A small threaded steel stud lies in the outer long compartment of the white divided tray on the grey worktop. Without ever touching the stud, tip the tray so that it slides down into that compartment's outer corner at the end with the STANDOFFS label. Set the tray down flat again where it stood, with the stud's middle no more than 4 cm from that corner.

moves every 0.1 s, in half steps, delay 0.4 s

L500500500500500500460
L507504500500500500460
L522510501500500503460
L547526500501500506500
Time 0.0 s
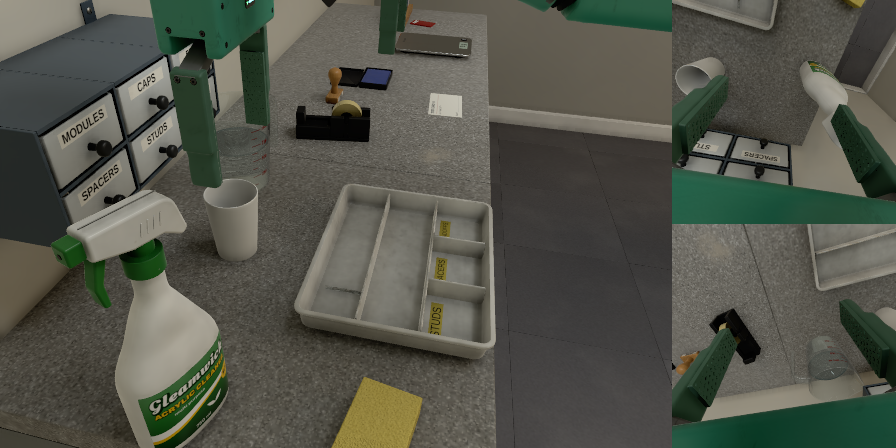C537 R522559440500600500477500403104e613516431 L478555348500600500477500403104e567513324

L573540499501500508500
L590552496503500510460
L596556498503500512460
L594560500503500512460
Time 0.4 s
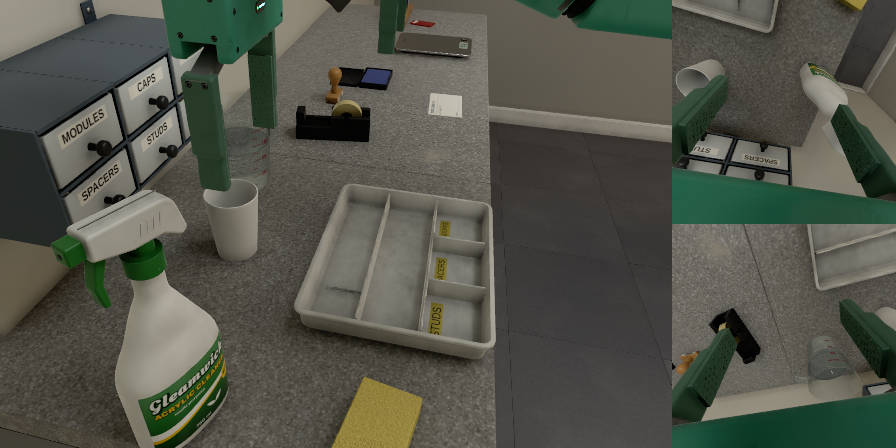C537 R521559440500600500477500403104e613516431 L480556348499600500477500403104e569514324

L594564500502500511467
L590570499503500510500
L587576499503500510500
L574584500503500510500
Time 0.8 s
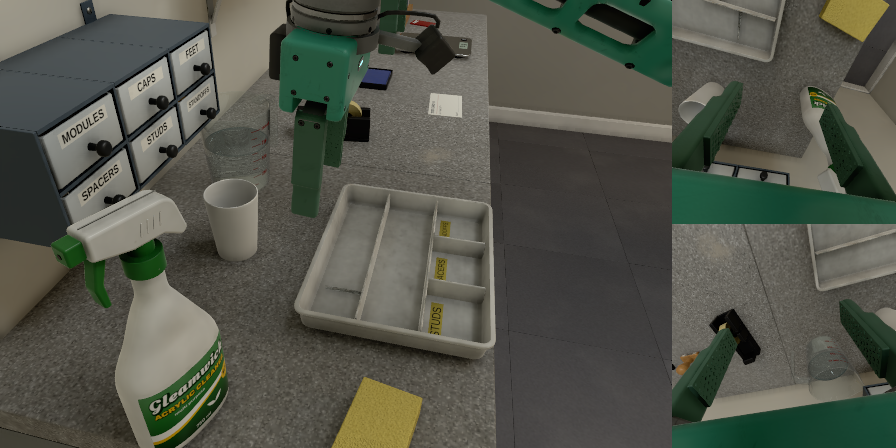C537 R522559440500600500477500403104e613516431 L499567348491600502477500403072e590524319

L558590503503500510500
L535580503
L516560502
L500532503
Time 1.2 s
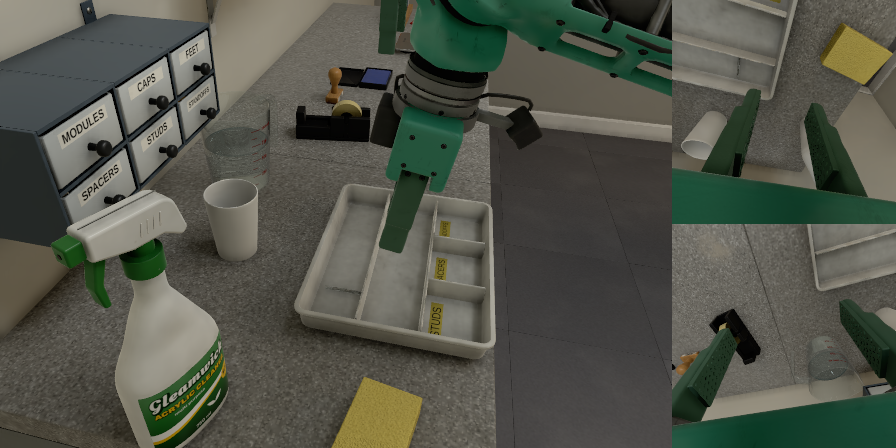C537 R522559440500600500477500403104e613516431 L517581347483599504477500403043e613528312

L499514502
hold
hold
L497512498500500500488
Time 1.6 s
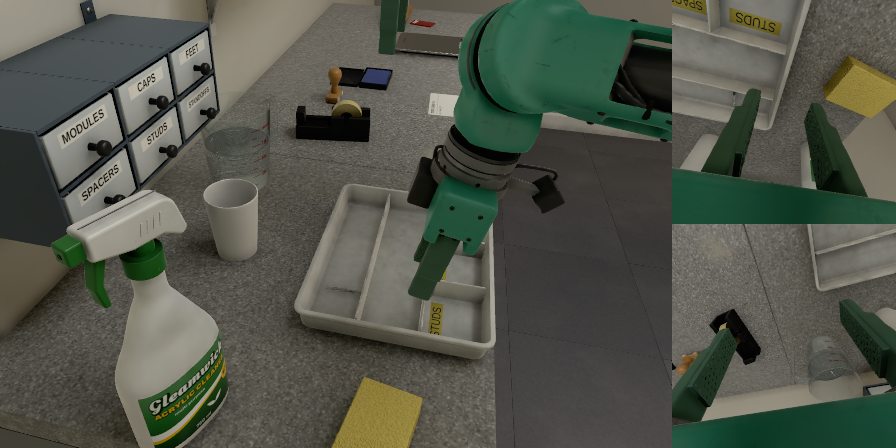C537 R522559440500600500477500403104e613516431 L523596348480598505477500403043e622528307

L492526497
L487548498
L482566497
L481578499
L483576500
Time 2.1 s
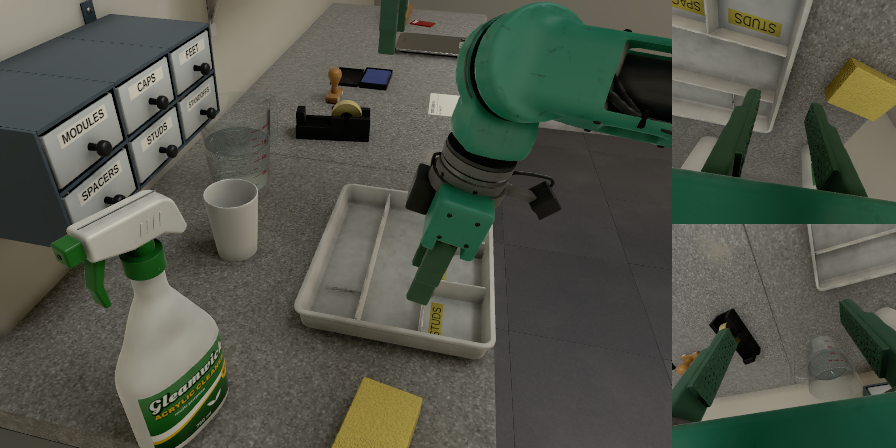C537 R522559440500600500477500403104e613516431 L523596348480598505477500403043e622529307

L487558501
L492538501500500503469
L494520501
L499512502
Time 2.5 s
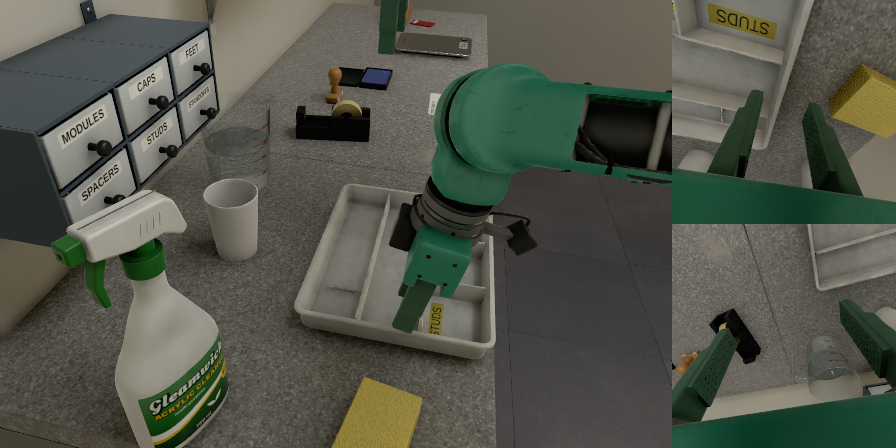C537 R522559440500600500477500403104e614516431 L520609347481598505477500403035e618531309

hold
hold
hold
L503490500496500495500
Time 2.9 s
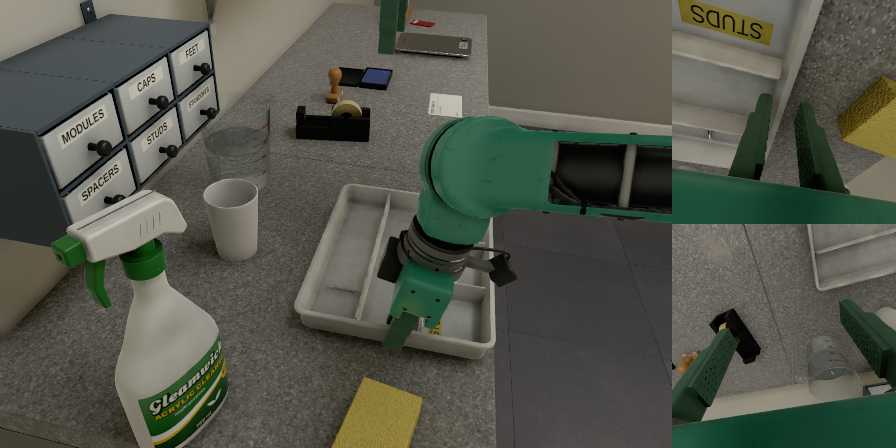C537 R522559440500600500477500403104e613516431 L518618348480598505477500403019e615532310

L504476501493500490500
L504456505486496482500
L507440508480494473500
L506430512476492468500
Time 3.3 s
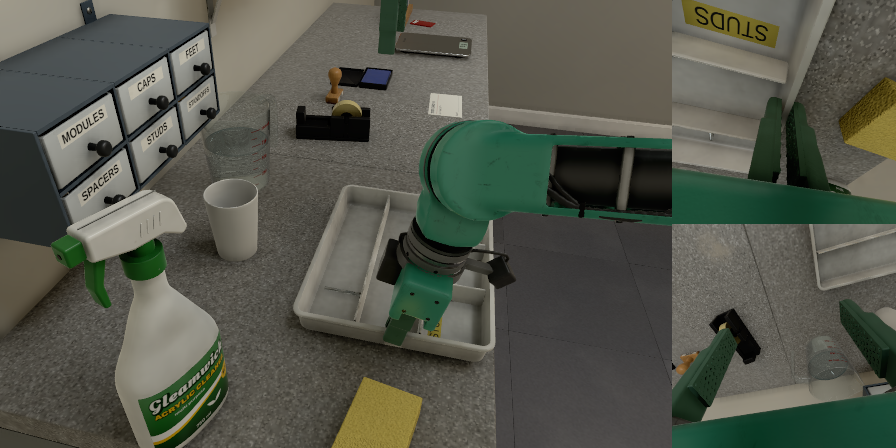C537 R522559440500600500477500403104e613516431 L518619348479598505477500403007e615532310

L505430516476490465500
L505430521475488467500
L503428522476488468500
L503428527476488472500
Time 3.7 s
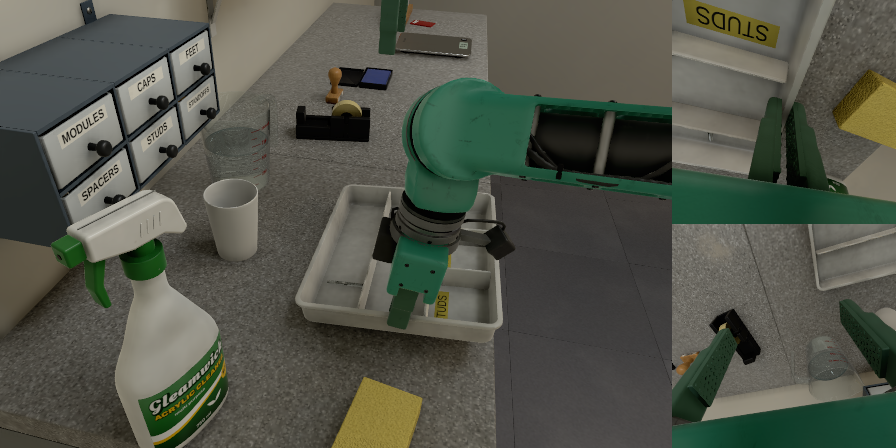C537 R522559440500600500477500403104e613516431 L519611348490599497479494402007e610532312

L502430531475488477500
L502436534475492487500
L504442532475494494500
L506450529477498501500
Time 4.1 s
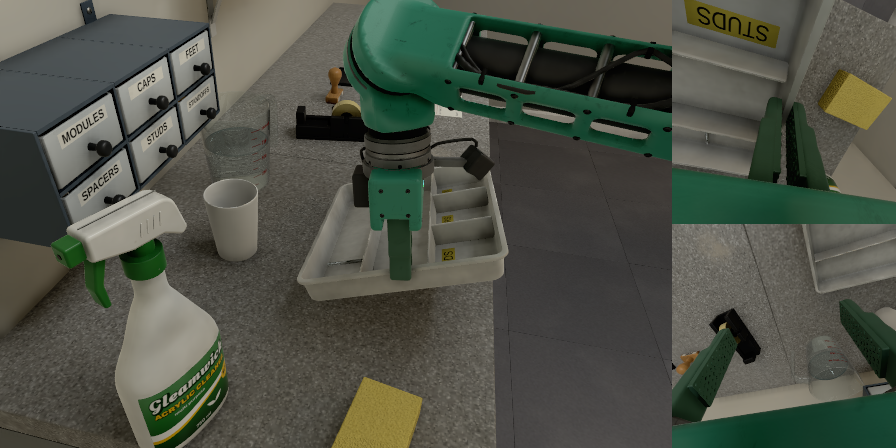C537 R522559440500600500477500403104e614516431 L520599351510598483482485403007e595529320

L504456528479502505500
L505464526478506509500
L507470525481508513500
L507476520482510514500
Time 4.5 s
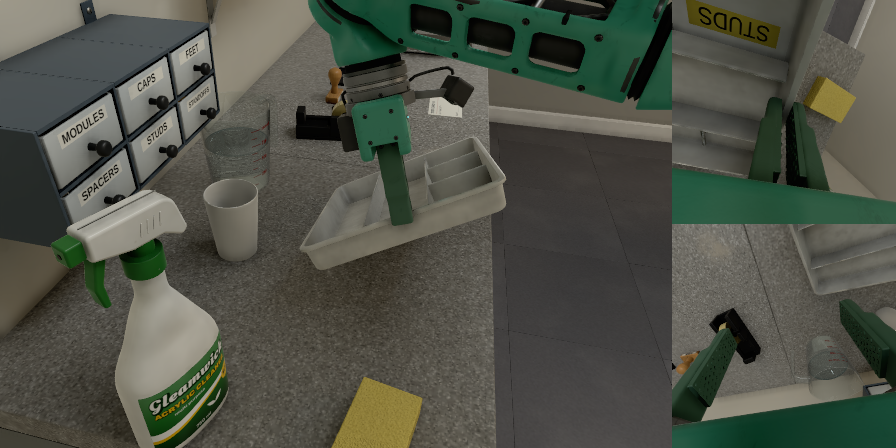C537 R522559440500600500477500403104e613516431 L520586358524592468486471405007e584522328

L508480516485510514500
L505484514488510513500
L504490508490508510500
L502496504
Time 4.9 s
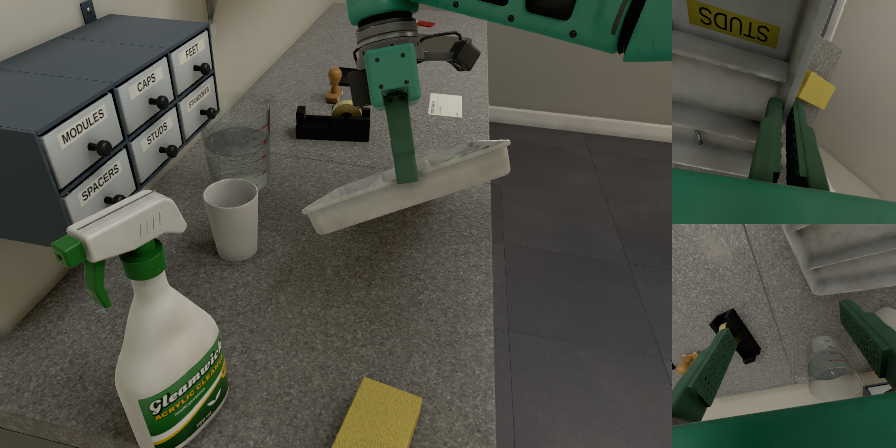C537 R522559441500600500477500403104e613516431 L521576364517587453486455412007e583516333

L500498500497502500500
hold
hold
L499512492503502500500
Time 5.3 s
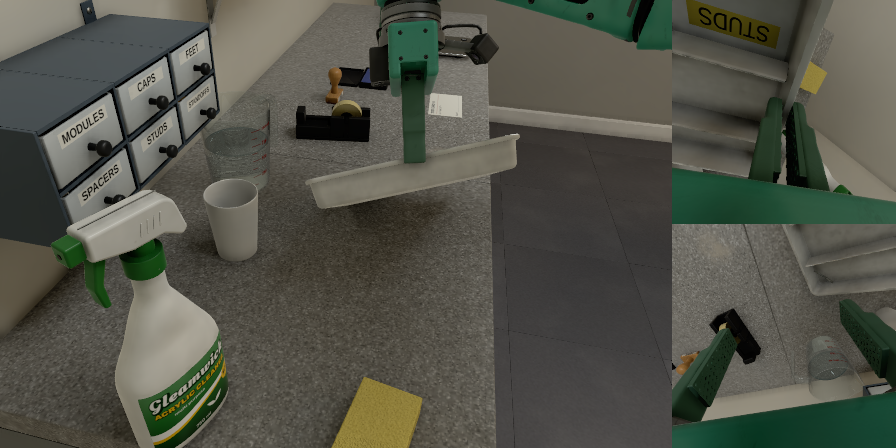C537 R522559440500600500477500403104e613516431 L523573367504584445486446417007e586516334

L497524480509504502500
Re500498500 L496544465518506503500e536544454
L495558456522510507500
L493572452527510507500
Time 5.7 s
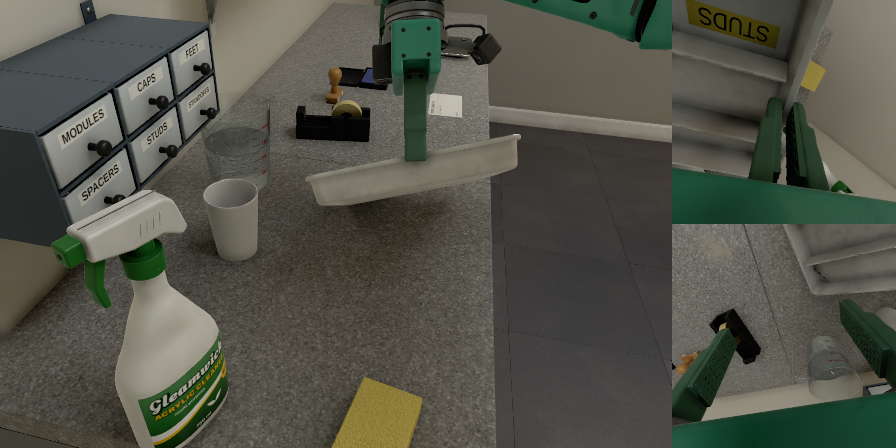C537 R522559440500600500477500403104e613516431 L523573367503583445486446417007e586516334

L491578451530510510500
L490584456532510511500
L491586461532508511500
L491586468532508511500
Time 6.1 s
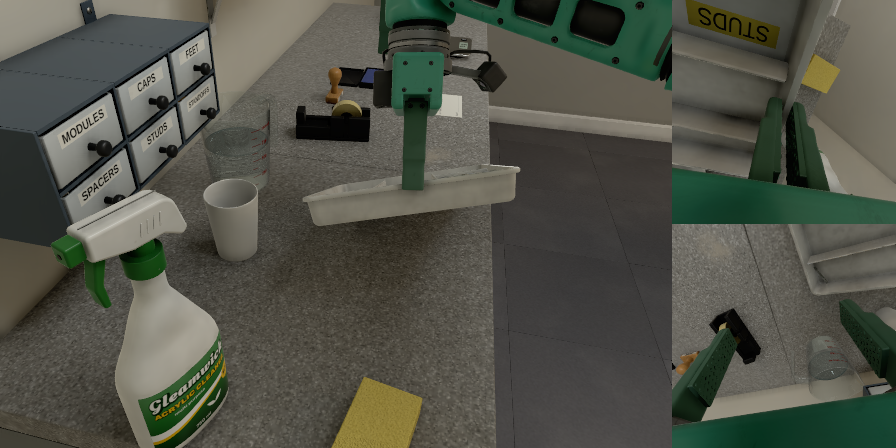C537 R522559441500600500477500403104e614516431 L522579362500588453484453413007e592524326

L492582474530508510500
L494574481526506509500
L495566486522504507500
L494554491518504503500
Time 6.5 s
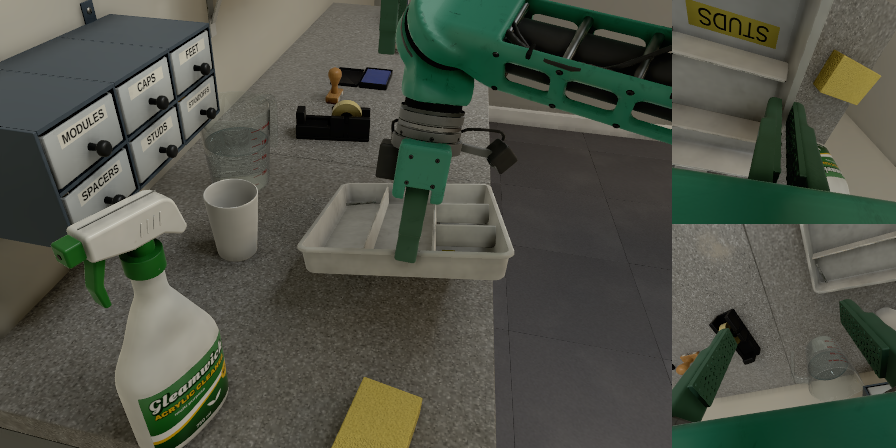C537 R522559440500600500477500403104e614516431 L520597352489597476480475405007e605531315

L495542494513502502500
L495526496506502505500
L500516497502500504500
hold
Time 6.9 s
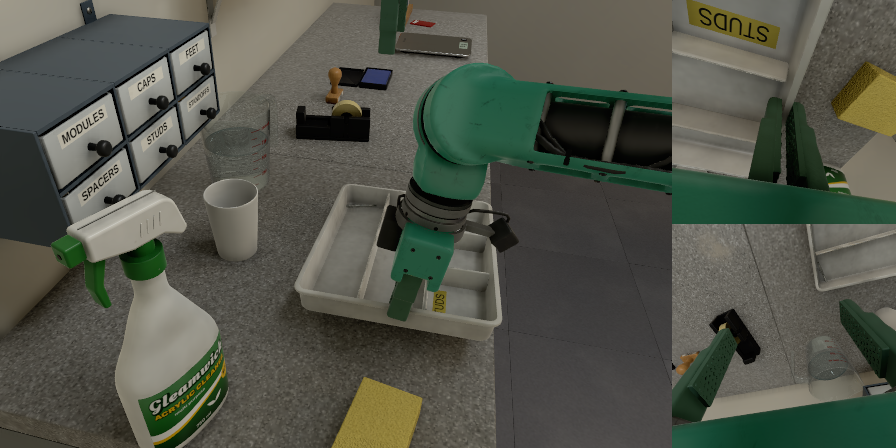C537 R522559440500600500477500403104e614516431 L518612349482598497478493403007e613533311

L498502499
L498500499499502504500
hold
hold
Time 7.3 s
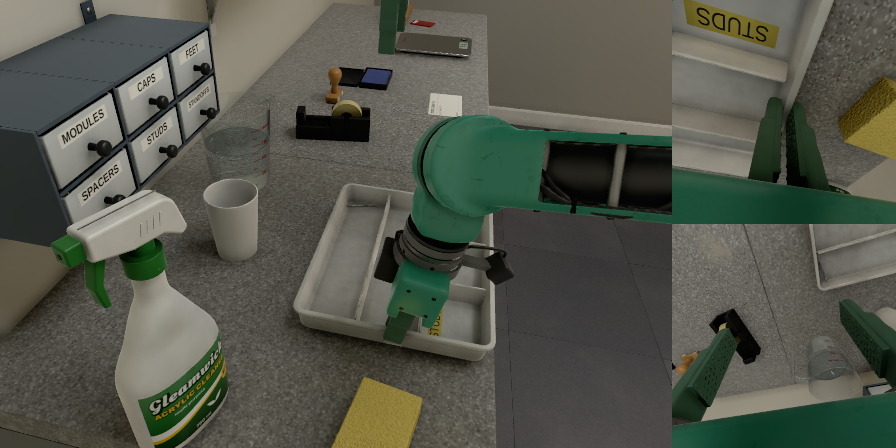C537 R522559440500600500477500403104e614516431 L518619348482598504477500403007e614533311

hold
L500502500499500502513
hold
hold
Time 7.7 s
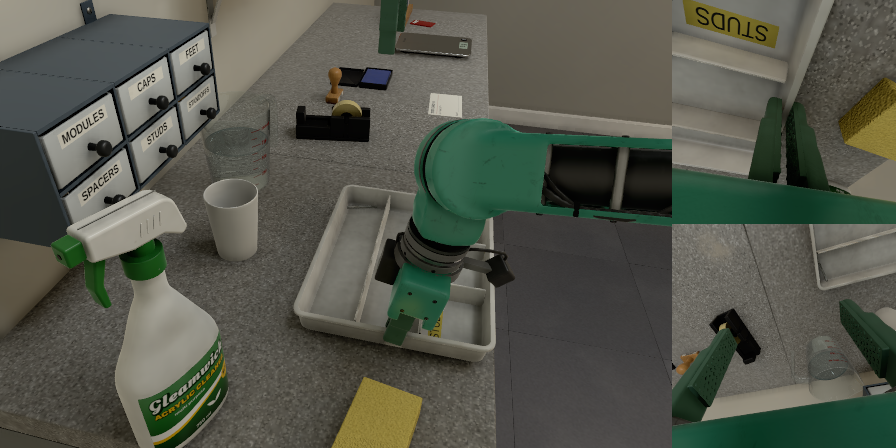C537 R522559440500600500477500403104e614516431 L518619348481598505477500403007e615533311

hold
hold
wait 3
L501492498500500500521
L504478498
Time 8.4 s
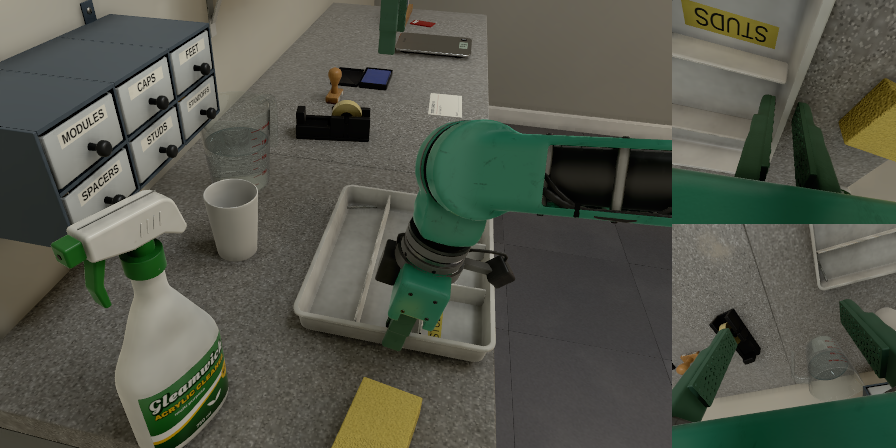C537 R522559440500600500477500403104e614516431 L518619348481598504477500403018e615533311

L508454499502500501529
L515428503
L521410505500500500522e527482487
L523400509e523480485
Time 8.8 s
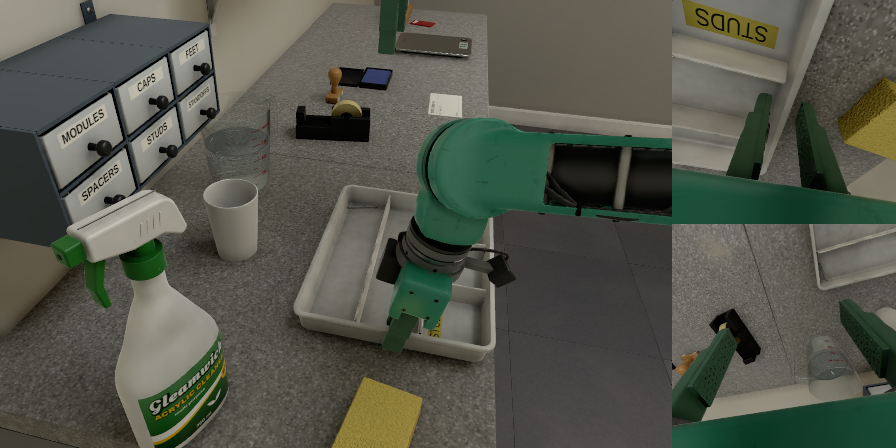C537 R522559440500600500477500403104e614516431 L518618348481598504477500403028e615533311

Re500506500 L525398513500500500511e521482485
L527406517e515486486
L521420515500500500505e507488490
L515442513
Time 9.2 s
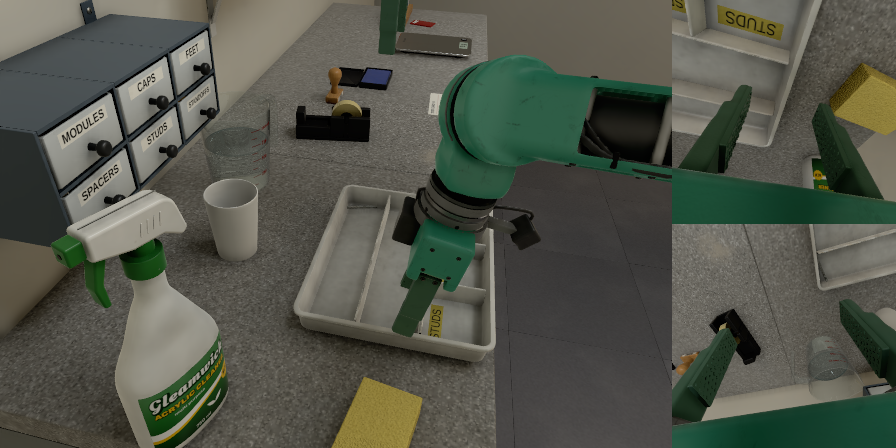C537 R522559440500600500477500403104e614516431 L521603348480598505477500403063e620531308

L510468507
hold
hold
hold
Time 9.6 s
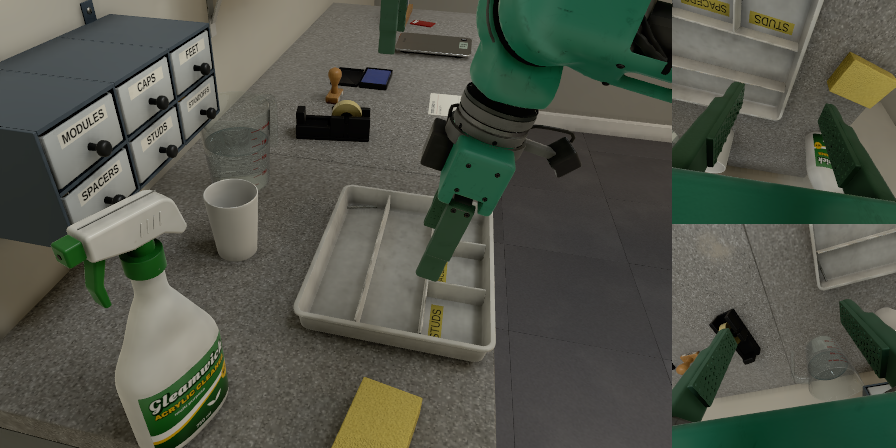C537 R522559440500600500477500403104e613516431 L526586351479598505477500403073e623527306

hold
hold
hold
hold
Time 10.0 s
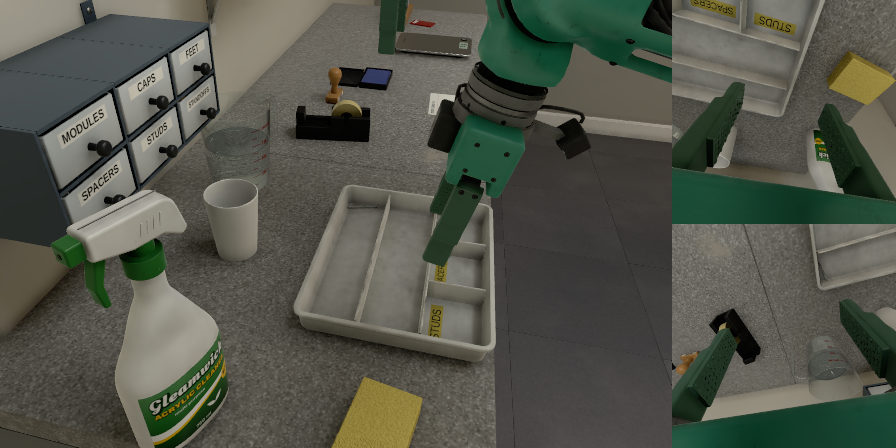C537 R522559440500600500477500403104e614516431 L527582352479598505477500403073e623527305

hold
hold
hold
hold
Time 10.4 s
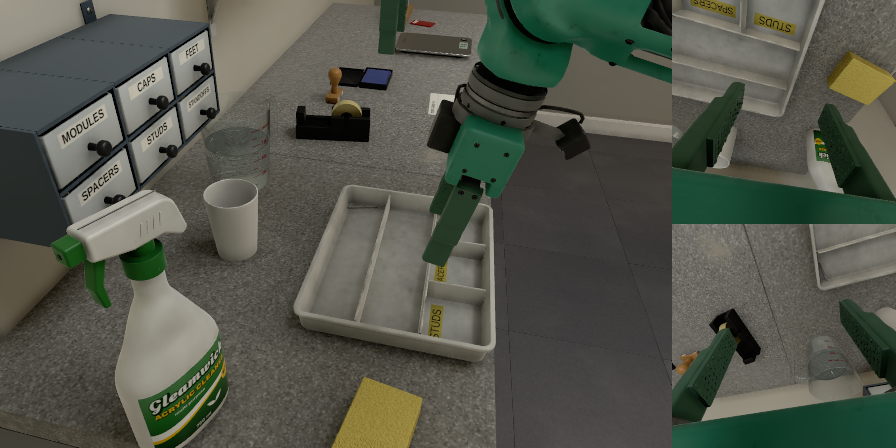C537 R522559440500600500477500403104e614516431 L527582352480598505477500403073e623527305

hold
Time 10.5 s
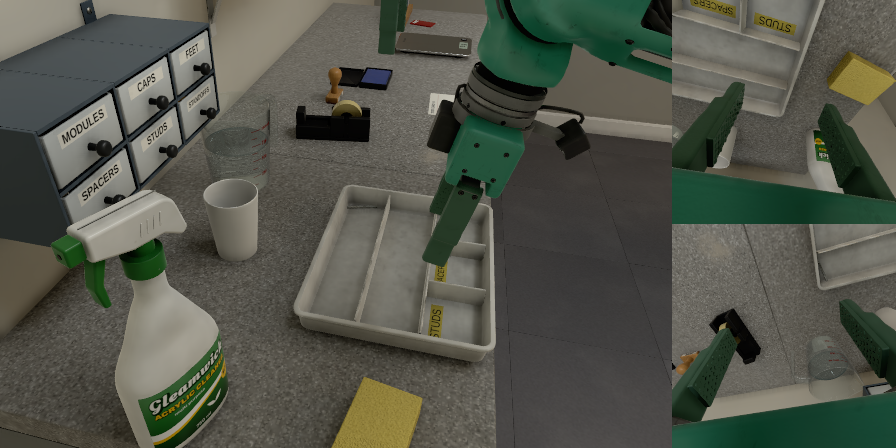C537 R522559440500600500477500403104e614516431 L527582352480598505477500403073e623527305

hold
hold
hold
hold
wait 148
done
